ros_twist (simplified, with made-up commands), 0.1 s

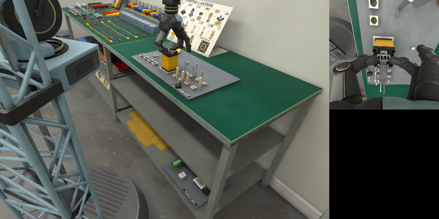R 601 -205 915, 3 0 -100, 82 -57 2, 28, tips 0 -28 158, 30 94 176, 0 23 160, -30 95 176. Camera -335 -523 1288, 75 27 -60, 36 -93 2

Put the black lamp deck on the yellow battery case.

twist: {linear: {x: 0.001, y: -0.001, z: -0.005}, angular: {x: 0.00, y: 0.00, z: 0.00}}
gripper: {position: 0.029}
thumb: {thumb_x: 0.000, thumb_y: -0.070, thumb_z: 0.026}
index: {index_x: 0.000, index_y: 0.000, index_z: 0.000}
middle: {middle_x: 0.000, middle_y: 0.117, middle_z: 0.047}
ring: {ring_x: 0.000, ring_y: 0.000, ring_z: 0.000}
